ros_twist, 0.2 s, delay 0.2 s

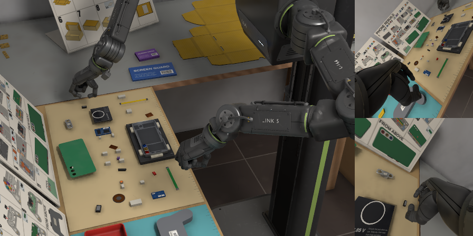R 589 -232 39, 0 1 -100, 94 -35 -1, 10, tips 14 23 91, 14 55 92, 6 36 62, -8 34 56, -18 33 50. L 398 273 125, 0 0 -100, -92 39 0, 4, tips 14 -27 91, 15 -51 92, 5 -36 62, -8 -34 55, -18 -33 50. Base. Camera 749 1248 1084, -24 -75 -61, -95 31 0

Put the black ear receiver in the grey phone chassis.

right_twist: {linear: {x: 0.003, y: -0.001, z: 0.003}, angular: {x: 0.02, y: -0.03, z: -0.03}}
right_gripper: {position: 0.010}
right_thumb: {thumb_x: 0.000, thumb_y: 0.000, thumb_z: 0.000}
right_index: {index_x: 0.000, index_y: 0.000, index_z: 0.000}
right_middle: {middle_x: 0.000, middle_y: 0.000, middle_z: 0.000}
right_ring: {ring_x: 0.000, ring_y: 0.000, ring_z: 0.000}
right_little: {little_x: 0.000, little_y: 0.000, little_z: 0.000}
left_twist: {linear: {x: 0.000, y: 0.000, z: 0.000}, angular: {x: 0.00, y: 0.00, z: 0.00}}
left_gripper: {position: 0.004}
left_thumb: {thumb_x: 0.000, thumb_y: 0.000, thumb_z: 0.000}
left_index: {index_x: 0.000, index_y: 0.000, index_z: 0.000}
left_middle: {middle_x: 0.000, middle_y: 0.000, middle_z: 0.000}
left_ring: {ring_x: 0.000, ring_y: 0.000, ring_z: 0.000}
left_little: {little_x: 0.000, little_y: 0.000, little_z: 0.000}
cmd_vel: {linear: {x: 0.000, y: 0.000}, angular: {z: 0.00}}
